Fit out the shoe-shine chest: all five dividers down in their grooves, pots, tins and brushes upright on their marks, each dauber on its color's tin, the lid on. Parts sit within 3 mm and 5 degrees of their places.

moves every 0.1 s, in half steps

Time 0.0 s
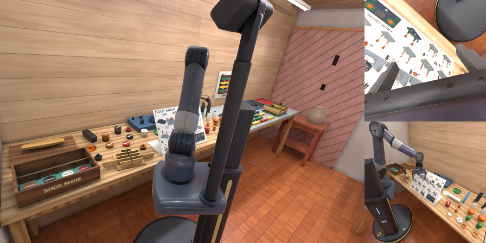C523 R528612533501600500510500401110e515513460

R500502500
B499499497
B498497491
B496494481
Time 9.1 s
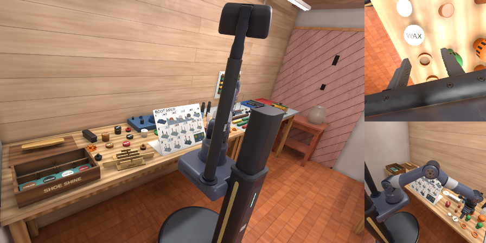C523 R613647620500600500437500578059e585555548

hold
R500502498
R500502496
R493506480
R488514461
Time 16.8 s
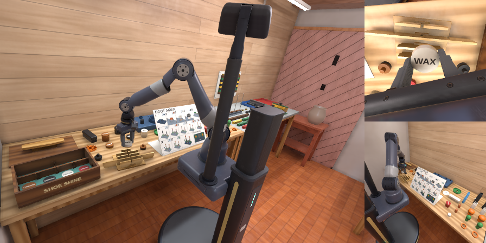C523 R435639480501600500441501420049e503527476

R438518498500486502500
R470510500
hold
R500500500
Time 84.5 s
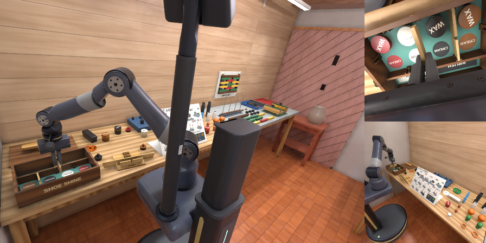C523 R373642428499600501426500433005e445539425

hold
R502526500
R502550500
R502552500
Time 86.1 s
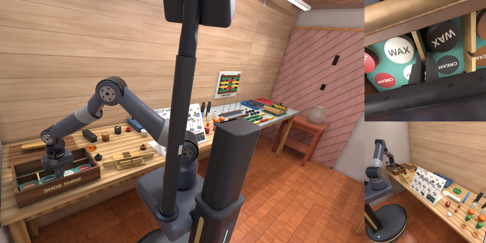C523 R373663428499600501426500433005e437549425

R508506500
hold
hold
R502500500500500500500
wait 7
R502500500500500500511
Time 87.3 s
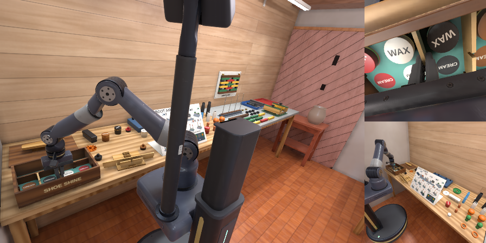C523 R373663428499600501426500433005e437549425

hold
hold
hold
R502498500
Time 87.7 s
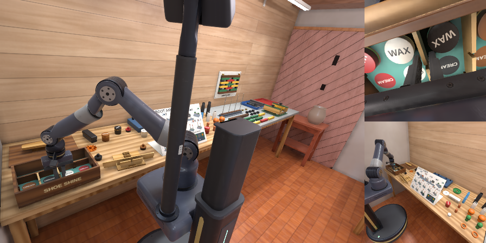C523 R373662428499600501426500433016e437549425

R504480500
R506456502
R506428502500498498500
R510414505500494498506
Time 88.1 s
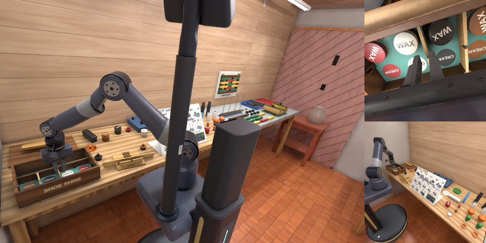C523 R374651428499600501427501432017e441544425

R531428520500482500500
R558454537500470500500
R573478546500462500500
R575492546500462500500
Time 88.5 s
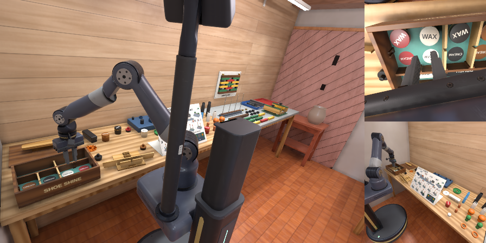C523 R384642434499600501441500420022e452532428

R579498549500462500500
R579500549500462498500
R579502551500462498500
R577502549500464500500
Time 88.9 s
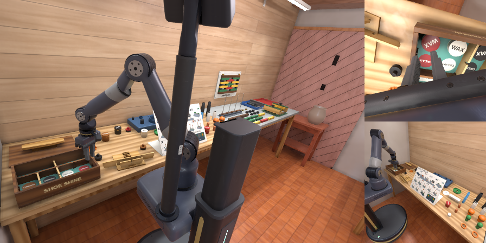C523 R401642445499600501466500406022e461525433

R579502549500464500500
R579500549500462500500
R577502549500462498500
R579502551502462498500
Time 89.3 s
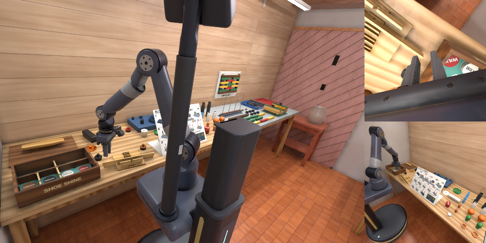C523 R420642456499600500497500400022e471520437

R579502551502462500500
R579500549500462500500
R577504549500462498500
R577508549502462498500
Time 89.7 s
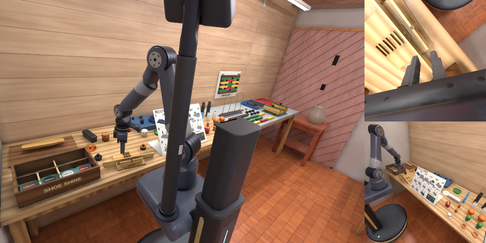C523 R437642467499600500525500403022e480516441

R575522546502462500500
R566536540500464500500
R546546529500468498500
R525544515502476498500
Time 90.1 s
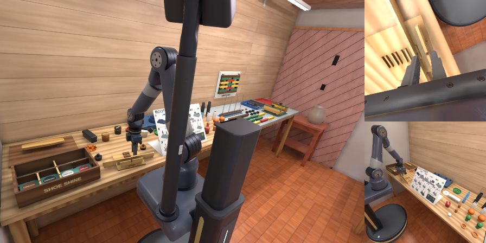C523 R449649474499600500548500412022e482517447

R510528505502488500500
R502510500500496500500
R500502500
hold
